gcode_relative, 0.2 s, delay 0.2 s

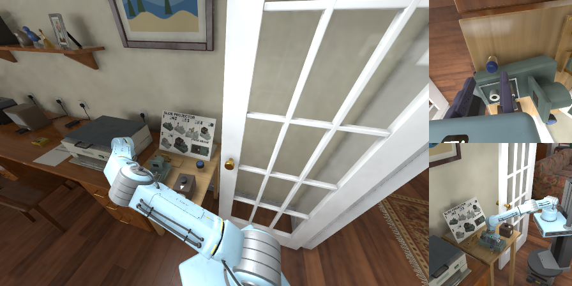R 688 325 122, 12 3 -99, 81 -59 8, 45. Head -25 39. Camera 17 148 751, 70 -33 -63, -43 -90 0

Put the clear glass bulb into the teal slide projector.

G91 G1 X1.0 Y0.5 Z-8.0 A-0.7 B1.5 C3.3 S45.5
